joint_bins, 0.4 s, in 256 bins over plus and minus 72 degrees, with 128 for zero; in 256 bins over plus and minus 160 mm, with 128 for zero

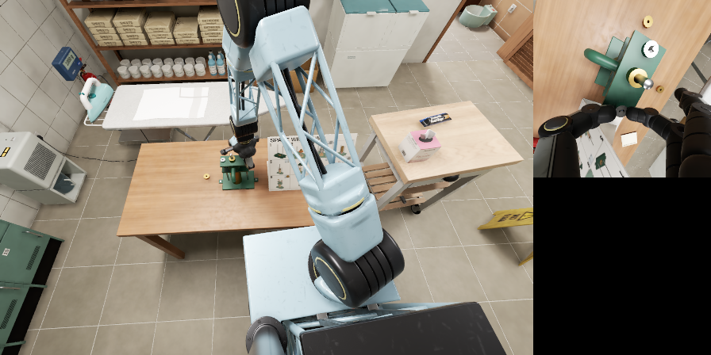R joints -23 43 -2 121 8 5 -4, 609 208 1016, 17 5 -98, 94 29 18, 13, tips 0 -21 158, 30 94 176, 0 16 160, -30 95 176. Torso joints 748. Base. Camera 6 194 1882, 49 -7 -87, -15 -99 0

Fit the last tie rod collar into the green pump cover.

128 130 128 128 128 127 128 1 128 128 128 128 128 128 128 128 128 128 128 128 128 128 128 128
